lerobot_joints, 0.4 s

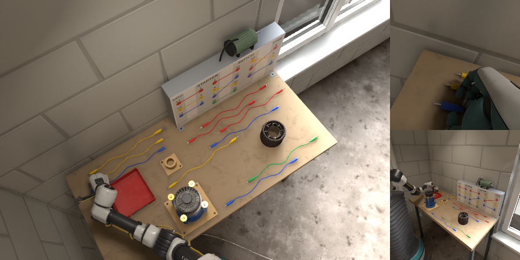R joints 34 8 56 -10 -52 56, 647 -338 7, 25 23 -94, 67 -75 0, 14, tips 17 26 106, 17 67 108, 6 44 75, -10 40 66, -22 39 60. Torso joints 422. Base. Camera 53 -216 1418, 17 -35 -92, -94 -34 -5
{"j1.pos": 34.3, "j2.pos": 7.7, "j3.pos": 55.9, "j4.pos": -10.3, "j5.pos": -51.9, "j6.pos": 56.4, "grip.pos": 15, "thumb_x.pos": 16.6, "thumb_y.pos": 26.2, "thumb_z.pos": 106.4, "index_x.pos": 17.3, "index_y.pos": 67.5, "index_z.pos": 107.6, "middle_x.pos": 6.3, "middle_y.pos": 43.6, "middle_z.pos": 74.8, "ring_x.pos": -10.0, "ring_y.pos": 40.0, "ring_z.pos": 65.6, "little_x.pos": -21.5, "little_y.pos": 38.7, "little_z.pos": 59.7, "t1.pos": 422.3, "forward.pos": 0.0, "left.pos": 0.0, "turn_left.pos": 0.0}

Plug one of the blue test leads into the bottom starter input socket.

{"j1.pos": 35.3, "j2.pos": 7.1, "j3.pos": 51.6, "j4.pos": -11.8, "j5.pos": -48.5, "j6.pos": 57.6, "grip.pos": 15, "thumb_x.pos": 16.7, "thumb_y.pos": 26.1, "thumb_z.pos": 105.9, "index_x.pos": 17.2, "index_y.pos": 67.7, "index_z.pos": 107.4, "middle_x.pos": 6.2, "middle_y.pos": 43.6, "middle_z.pos": 75.0, "ring_x.pos": -10.0, "ring_y.pos": 40.1, "ring_z.pos": 65.5, "little_x.pos": -21.3, "little_y.pos": 38.6, "little_z.pos": 59.7, "t1.pos": 422.3, "forward.pos": 0.0, "left.pos": -0.1, "turn_left.pos": 0.0}
